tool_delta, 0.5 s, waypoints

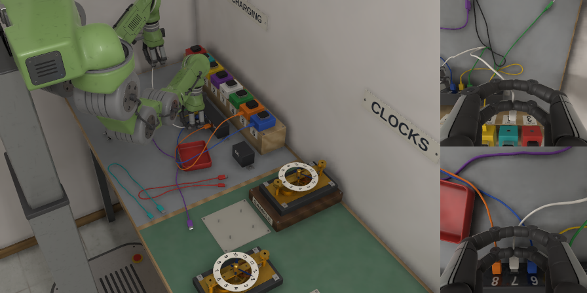R -117 1140 1353, -12 99 -7, -49 0 87, 0, tips 18 -4 130, 18 5 131, -18 7 129, -18 -7 129. L -253 1006 1568, 0 100 0, -49 0 87, 0, tips 19 4 131, 18 -5 131, -18 -7 130, -18 7 130. Base. Camera 1966, 0 68 74, 100 1 0

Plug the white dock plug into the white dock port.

R492500505500500500501t500523479i500466465m500468470r500532470 L500500500500500500501t499476478i500535464m500532469r500468469 B500500500
